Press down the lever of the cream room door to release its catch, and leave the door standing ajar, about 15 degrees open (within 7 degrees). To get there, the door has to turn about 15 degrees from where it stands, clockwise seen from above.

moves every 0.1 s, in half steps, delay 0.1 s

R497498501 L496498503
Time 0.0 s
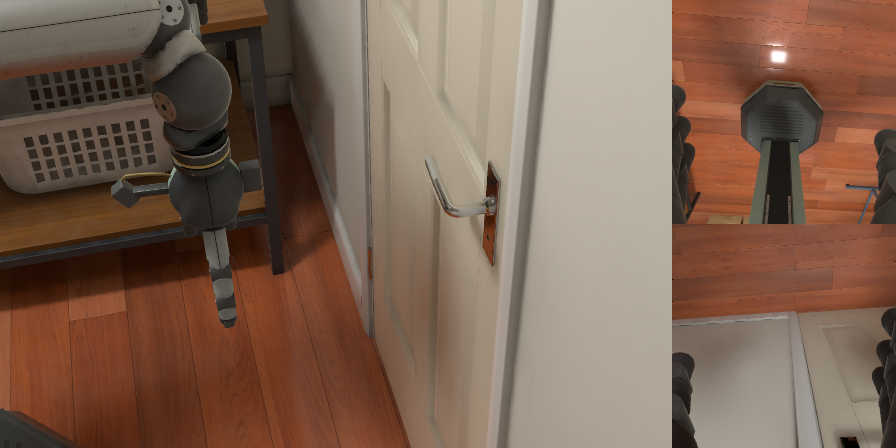C542 R463716473500600500478500597126t500425645i523574647m500574647r477574647e396627443 L447712580500600500522500403126t500576645i523426647m500426647r477426647e384623622

hold
R496498503e500486516 L497498501
Re496476523
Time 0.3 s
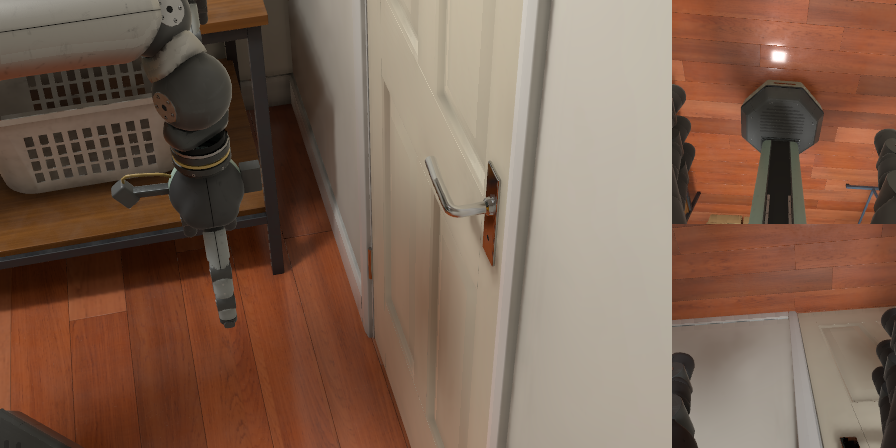C542 R463716473500600500478500598126t500425645i523574647m500574647r477574647e396625444 L447712581500600500522500403126t500576645i523426647m500426647r477426647e384623621

R496496503501500498500t500502500i500498500m500498500r500498500
R496498503506502494500t500506500i500494500m500494500r500494500
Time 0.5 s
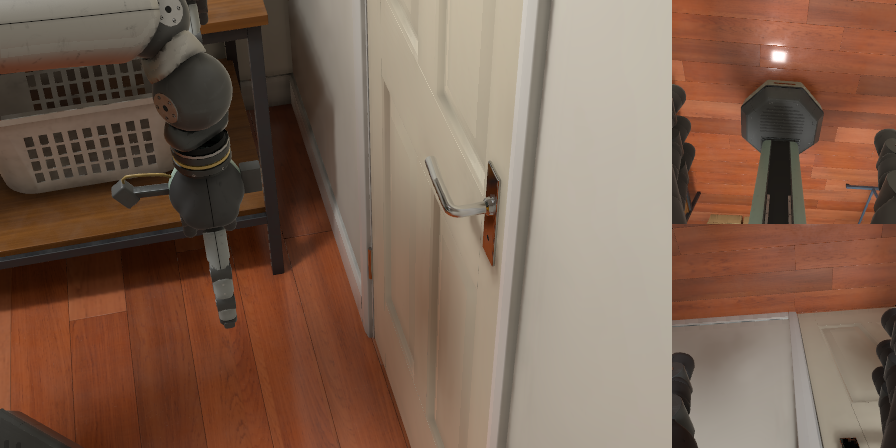C542 R463716473500600500478500598126t500425645i523574647m500574647r477574647e395623445 L447712580500600500522500403126t500576645i523426647m500426647r477426647e384623621

R497502505513504489500t500509500i500491500m500491500r500491500
R499504506519508486500t500510500i500490500m500490500r500490500
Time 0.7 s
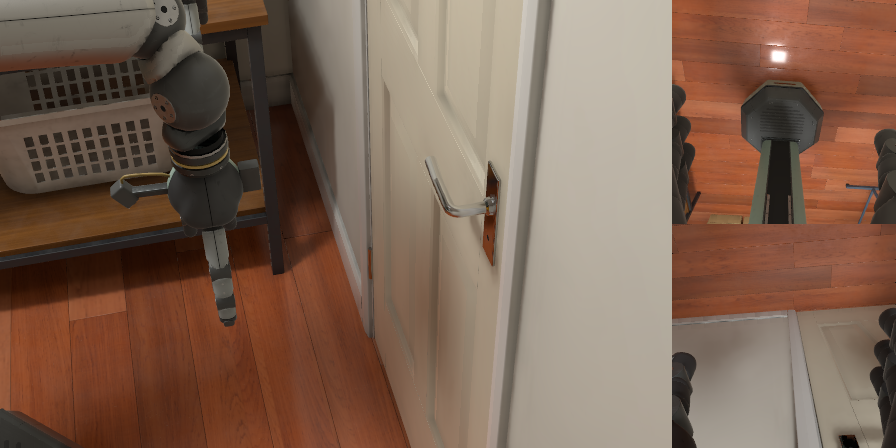C542 R463716473501600501478499598125t500427645i523571647m500571647r477571647e394624444 L447712581500600500522500403126t500576645i523426647m500426647r477426647e384623621

R500504509526510482500t500510499i500490499m500490499r500490499
R499504511529510480500t500508499i500490499m500490499r500490499
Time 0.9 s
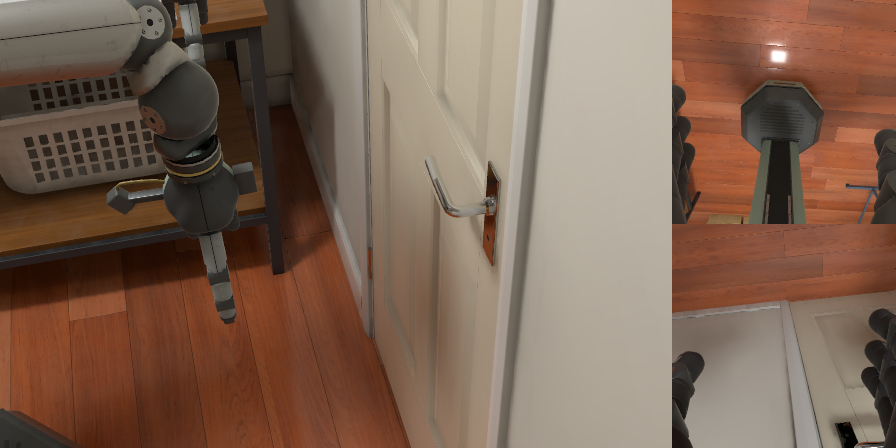C542 R463717474509599510482491598109t500435646i523562647m500562647r477562647e389629433 L447712580500600500522500403126t500576645i523426647m500426647r477426647e384623621

R499506513529510480500t500506500i500490500m500490500r500490500
R500508516529510480500t500506500i500490500m500490500r500490500
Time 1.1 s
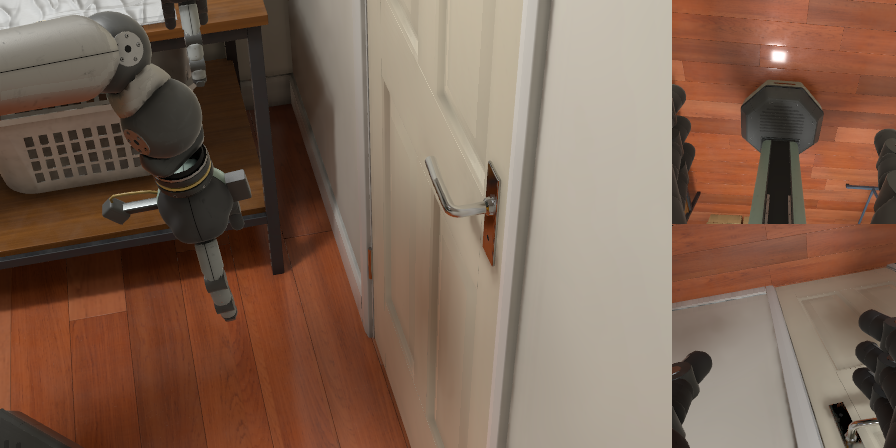C542 R464717476517596521484482597098t500440645i523556646m500556646r477556646e384636425 L447711580500600500522500403126t500576645i523426647m500426647r477426647e384623621

R500508516531510481500t500507500i500489500m500489500r500489500
R501510514531512481500t500508500i500489500m500489500r500489500
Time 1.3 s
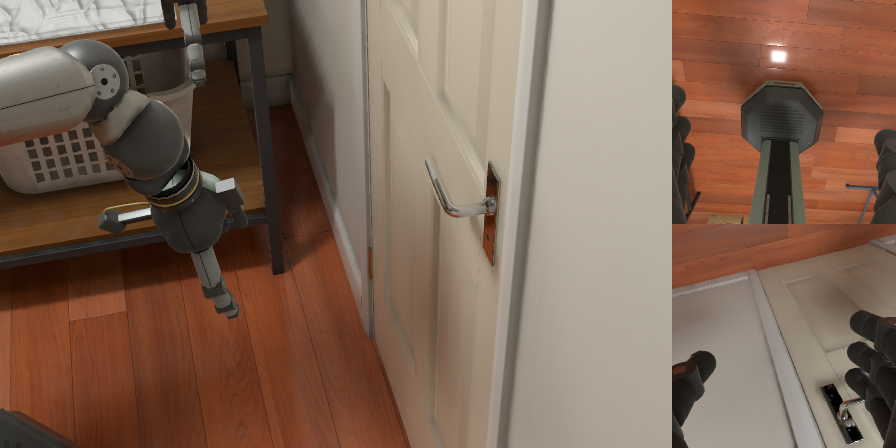C542 R465718478525592530486472595089t500443645i523550647m500550647r477550647e379644418 L447711580500600500522500403126t500576645i523426647m500426647r477426647e384623621

R503510515530512482500t500509500i500495500m500495500r500495500
R504510518532512483500t500509500i500496500m500496500r500496500
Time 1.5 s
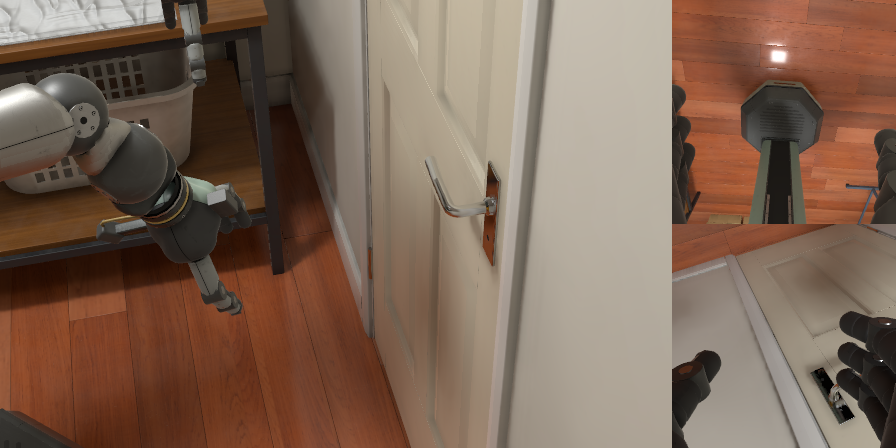C542 R465719479531587537487465593081t500446645i523545646m500545646r477545646e377649415 L447712581500600500522500403126t500576645i523426647m500426647r477426647e384623621

R504512518531512485500t500510499
R505512521531512485500t500503500i500496500m500496500r500496500
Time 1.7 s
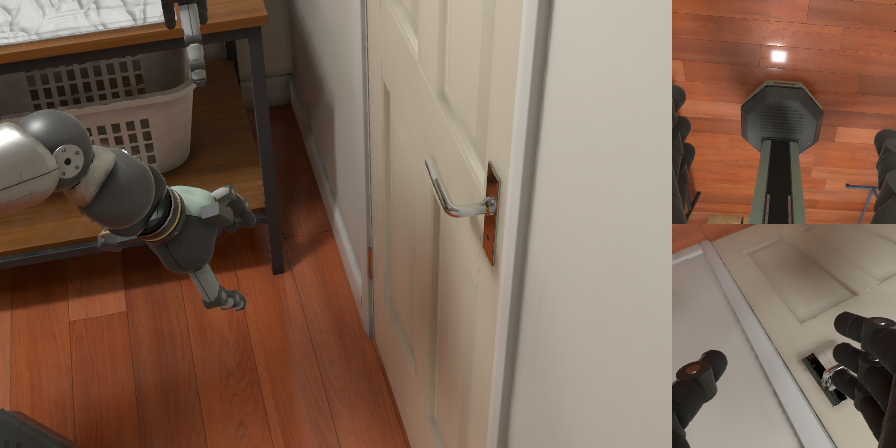C542 R466721481538580546489455588074t500451645i523542647m500542647r477542647e373659411 L447711580500600500522500403126t500576645i523426647m500426647r477426647e384623621

R506512522531512485500t500498500i500499500m500499500r500499500
R506514522533514486500t500500499
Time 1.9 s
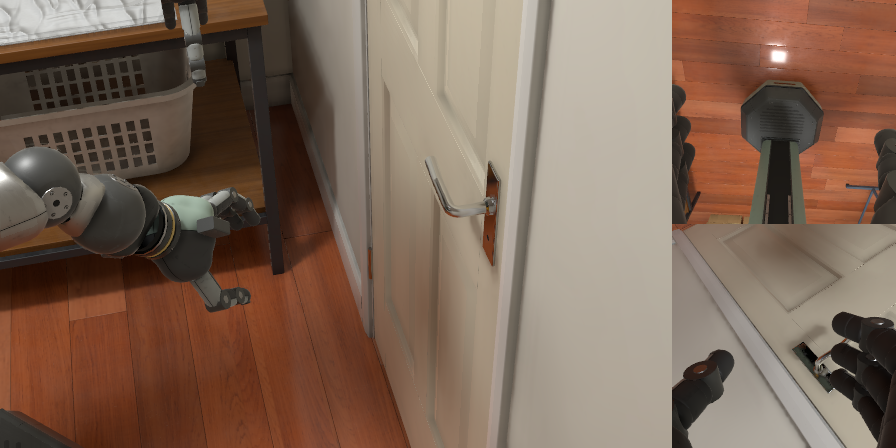C542 R467722484546570555490443582068t500454645i523540646m500540646r477540646e368674407 L447712580500600500522500403126t500576645i523426647m500426647r477426647e384623621

R507516524533514486500t500504500
R508516527533514486500t500511500i500495500m500495500r500495500
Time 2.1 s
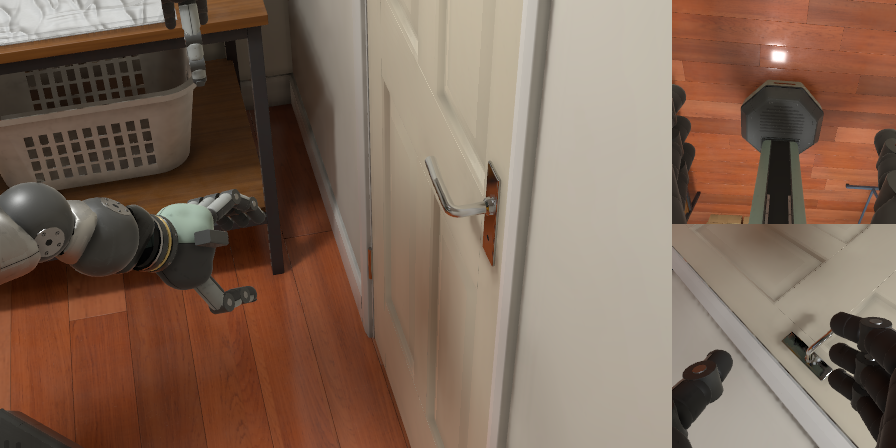C542 R469724487552560560491434574068t500454645i523540646m500540646r477540646e364683406 L447712580500600500522500403126t500576645i523426647m500426647r477426647e384623621

R510516528532514488500t500501500i500501500m500501500r500501500
R510518531534516489500t500501500i500501500m500501500r500501500e482564508
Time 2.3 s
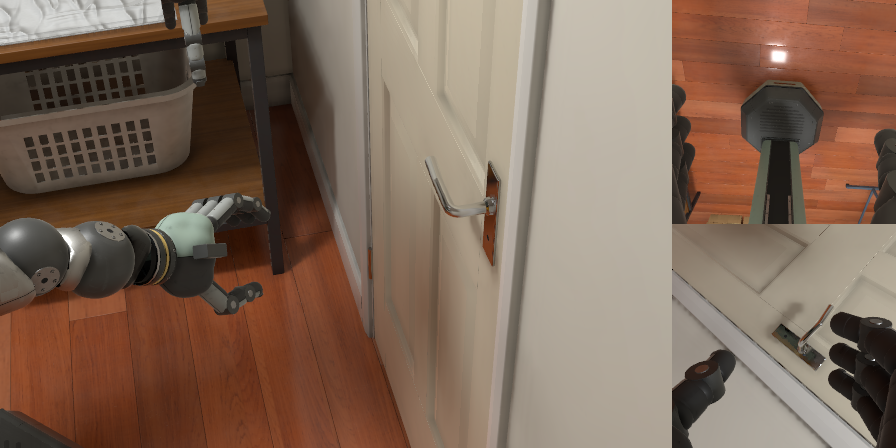C542 R470725489557553563491428569064t500457645i523539647m500539647r477539647e363687406 L447711580500600500522500403126t500576645i523426647m500426647r477426647e384623621

R511516534534516489500
R513518535531516490500
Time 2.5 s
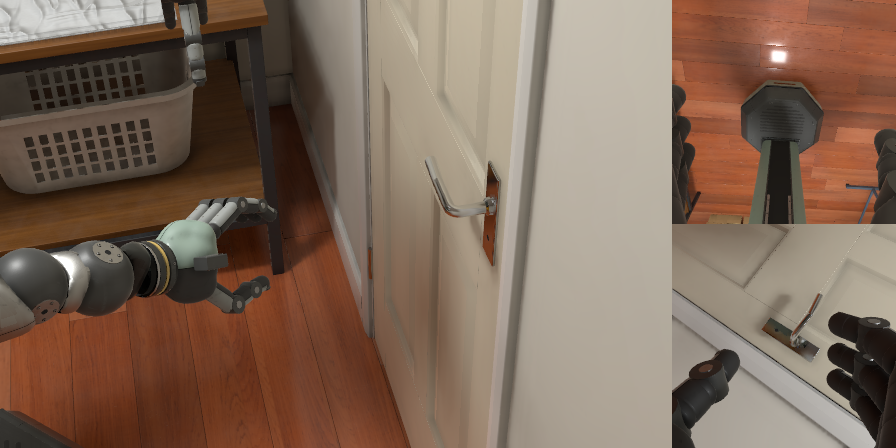C542 R472727494564539566492418557064t500458645i523540647m500540647r477540647e360697408 L447711580500600500522500403126t500576645i523426647m500426647r477426647e384623621

R516520536532518492500
R519520540532520492500
